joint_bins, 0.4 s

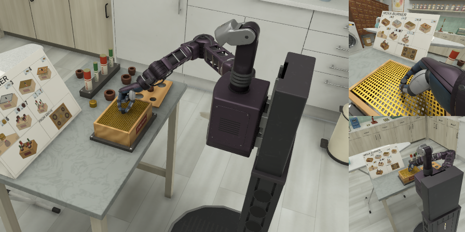R joints 84 51 -91 123 -130 44 -89, 481 -23 95, -2 58 -82, 99 13 7, 5, tips 13 26 104, 13 49 106, 6 38 52, -9 36 47, -18 36 42. Torso joints 557. Base. Camera -91 988 996, 26 -73 -63, -93 -37 5

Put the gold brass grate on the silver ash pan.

109 130 127 127 102 120 134 0 128 128 128 128 128 128 128 128 128 128 128 128 128 128 128 128 128 128 128
